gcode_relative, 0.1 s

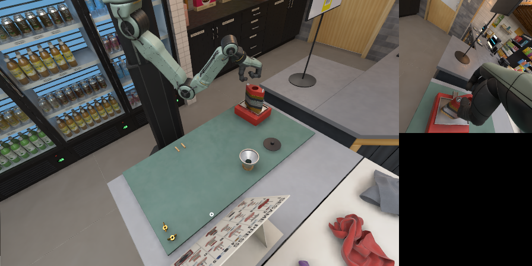R 292 519 1077, 0 4 -100, -7 100 4, 10, tips 22 35 129, 23 78 130, 8 52 90, -13 48 79. Base. Camera 1157 55 1685, -68 12 -72, 27 96 -10

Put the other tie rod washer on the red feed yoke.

G91 G1 X12.3 Y-3.2 Z12.7 A0.0 B0.0 C-2.0 S10.2
